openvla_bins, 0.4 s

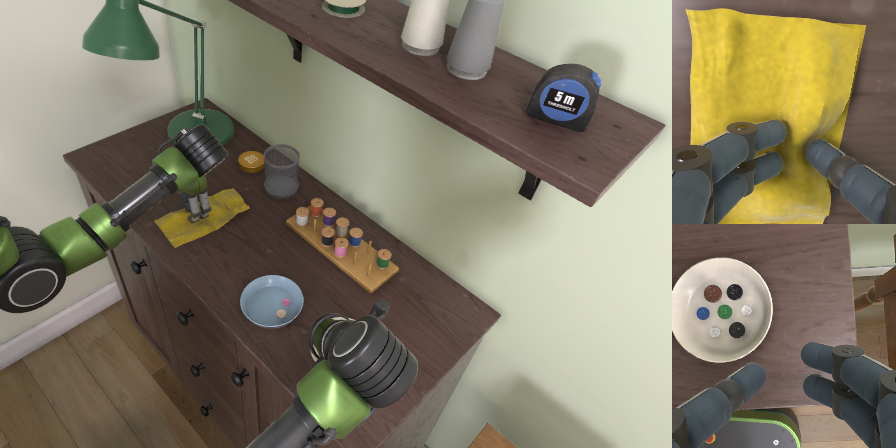R 27 218 771, 17 48 86, 73 53 -44, 22, tips 0 -20 145, 12 19 147, -12 19 147. L -313 -26 1114, -11 67 73, -62 -62 48, 13, tips 0 23 145, 12 -7 147, -12 -7 147. Camera 823, 8 -69 -72

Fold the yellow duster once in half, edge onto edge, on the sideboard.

128 128 128 128 128 128 46 128 128 128 128 128 128 128 128 128 128 128 128 136 125 132 5 128 124 128 128 132 128 128 132 128
